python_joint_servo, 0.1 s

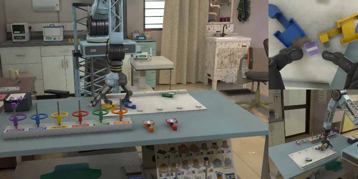R joints -5 43 -5 124 8 13 83, 575 -4 16, 0 -3 -100, 0 -100 3, 43, tips 0 -36 158, 30 124 157, 0 31 159, -30 121 160. Torso joints 603. Base. Camera 2092 -331 524, -93 26 -27, 27 96 -1
arm.servo_j([-0.085, 0.745, -0.090, 2.172, 0.147, 0.233, 1.449])
arm.gripper.move(0.043)
arm.move_thumb(0.000, -0.036, 0.158)
arm.move_index(0.030, 0.124, 0.157)
arm.move_middle(0.000, 0.031, 0.159)
arm.move_ring(-0.030, 0.121, 0.160)
torso.move(0.603)
base.move(0.000, 0.000, 0.000)

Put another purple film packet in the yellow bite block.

arm.servo_j([-0.080, 0.755, -0.087, 2.171, 0.149, 0.221, 1.446])
arm.gripper.move(0.044)
arm.move_thumb(0.000, -0.035, 0.158)
arm.move_middle(0.000, 0.032, 0.160)
arm.move_ring(-0.030, 0.126, 0.156)
